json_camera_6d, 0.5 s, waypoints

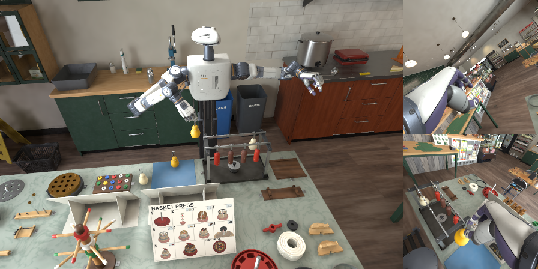R -44 -90 1433, 30 57 77, 57 54 -62, 3, tips 15 33 124, 16 58 125, 6 45 63, -10 43 56, -22 42 51. L 624 -234 1324, 34 93 -15, -25 25 94, 17, tips 15 -24 124, 15 -69 126, 7 -43 74, -10 -40 66, -22 -39 60. Base. Camera 1274, -3 -78 -62
{"right": {"position": [-0.044, -0.090, 1.433], "rotation": [0.763, -0.626, 0.159, 0.570, 0.536, -0.623], "gripper": 0.003, "thumb": [0.015, 0.033, 0.124], "index": [0.016, 0.058, 0.125], "middle": [0.006, 0.045, 0.063], "ring": [-0.010, 0.043, 0.056], "little": [-0.022, 0.042, 0.051]}, "left": {"position": [0.624, -0.234, 1.324], "rotation": [-0.906, 0.278, -0.318, -0.253, 0.246, 0.936], "gripper": 0.017, "thumb": [0.015, -0.024, 0.124], "index": [0.015, -0.069, 0.126], "middle": [0.007, -0.043, 0.074], "ring": [-0.010, -0.040, 0.066], "little": [-0.022, -0.039, 0.060]}, "base": [0.000, 0.000, 0.000]}

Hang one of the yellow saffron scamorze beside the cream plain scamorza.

{"right": {"position": [0.070, -0.125, 1.414], "rotation": [0.830, -0.550, 0.091, 0.473, 0.608, -0.638], "gripper": 0.000, "thumb": [0.016, 0.047, 0.119], "index": [0.018, 0.045, 0.120], "middle": [0.006, 0.045, 0.063], "ring": [-0.010, 0.043, 0.055], "little": [-0.021, 0.041, 0.051]}, "left": {"position": [0.624, -0.234, 1.324], "rotation": [-0.907, 0.276, -0.318, -0.253, 0.246, 0.936], "gripper": 0.017, "thumb": [0.015, -0.024, 0.124], "index": [0.016, -0.070, 0.126], "middle": [0.006, -0.043, 0.074], "ring": [-0.010, -0.040, 0.066], "little": [-0.021, -0.039, 0.059]}, "base": [0.000, 0.000, 0.000]}
